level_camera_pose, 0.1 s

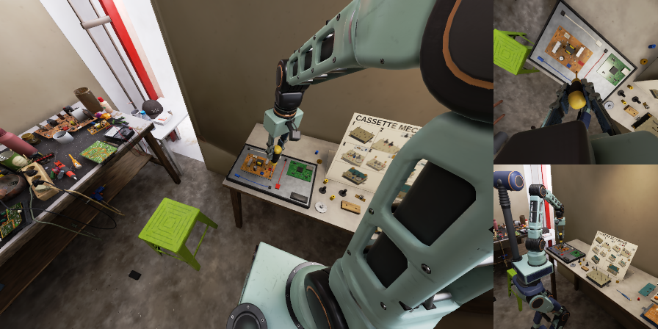R 102 460 399, -2 100 4, 87 0 49, 28. Base. Camera 1463, 0 80 60, 100 0 0
R526615350498600504587500549028 B500500500

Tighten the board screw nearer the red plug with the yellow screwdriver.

R526616350499600503600501500019
